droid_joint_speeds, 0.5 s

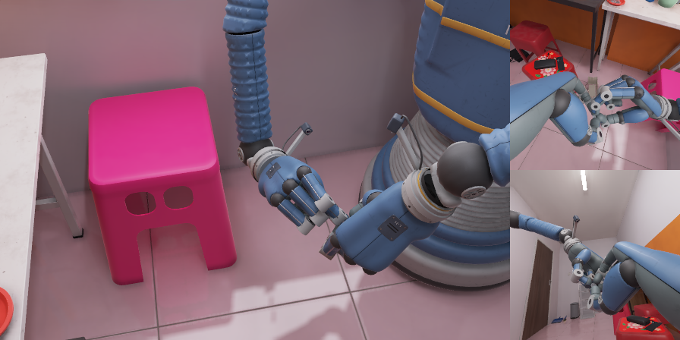R joints 94 29 22 86 -88 83 39, 684 -112 685, 18 95 -25, 58 10 81, 0, tips 30 56 176, 33 90 179, 11 71 107, -19 67 95. L joints 112 9 47 83 -47 -30 51, 676 -111 678, -45 -40 -80, -89 19 41, 7, tips 30 -50 176, 33 -95 179, 11 -71 108, -18 -66 97. Torso joints 18. Camera 1289 95 1573, -53 -37 -76, -56 83 -1

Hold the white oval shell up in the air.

[0.00, 0.00, 0.00, 0.00, 0.00, 0.00, 0.00, 0.96, 0.000, -0.008, 0.001, -0.002, 0.011, 0.001, 0.000, -0.001, 0.005, 0.000, -0.001, 0.005, 0.00, 0.00, 0.00, 0.00, 0.00, 0.00, 0.00, 0.98, 0.000, 0.000, 0.000, 0.000, 0.000, 0.000, 0.000, 0.000, 0.000, 0.000, 0.000, 0.000, 0.000]
